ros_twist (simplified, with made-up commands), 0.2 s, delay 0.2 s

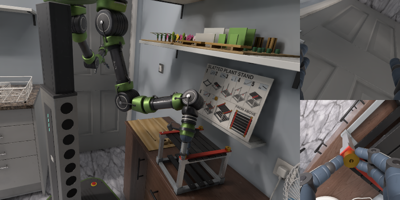R 160 -682 1009, 8 4 -100, 87 49 9, 16, tips 0 -17 144, 12 16 146, -12 16 146. L 531 685 1111, 33 34 -88, -94 6 -33, 126, tips 0 75 145, 12 -74 147, -12 -74 147. Base. Camera -440 -1066 1471, 66 68 -32, 73 -67 8

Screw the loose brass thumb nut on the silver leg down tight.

right_twist: {linear: {x: -0.001, y: 0.002, z: 0.002}, angular: {x: -0.02, y: -0.02, z: -0.03}}
right_gripper: {position: 0.021}
right_thumb: {thumb_x: 0.000, thumb_y: -0.021, thumb_z: 0.004}
right_index: {index_x: 0.000, index_y: 0.021, index_z: 0.004}
right_middle: {middle_x: 0.000, middle_y: 0.021, middle_z: 0.004}
left_twist: {linear: {x: 0.000, y: 0.000, z: 0.000}, angular: {x: 0.00, y: 0.00, z: 0.00}}
left_gripper: {position: 0.126}
left_thumb: {thumb_x: 0.000, thumb_y: 0.000, thumb_z: 0.000}
left_index: {index_x: 0.000, index_y: 0.000, index_z: 0.000}
left_middle: {middle_x: 0.000, middle_y: 0.000, middle_z: 0.000}
cmd_vel: {linear: {x: 0.000, y: 0.000}, angular: {z: 0.00}}
